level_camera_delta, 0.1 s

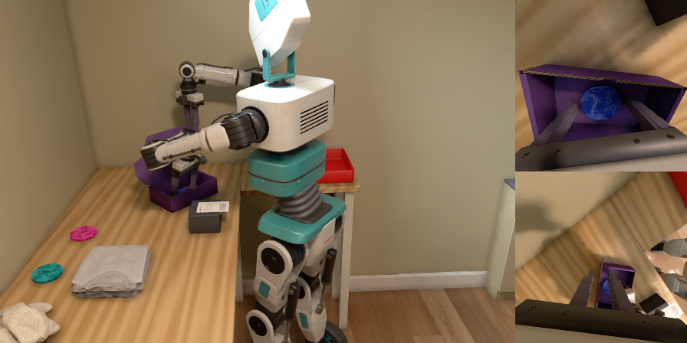R -297 634 1859, 0 100 0, 72 0 -70, 34. L -335 852 1710, -18 98 10, -49 0 -87, 112. Base. Camera 873, -1 41 91, 100 4 0

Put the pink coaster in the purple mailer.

R500500500 L500486500500500500500 B500500500
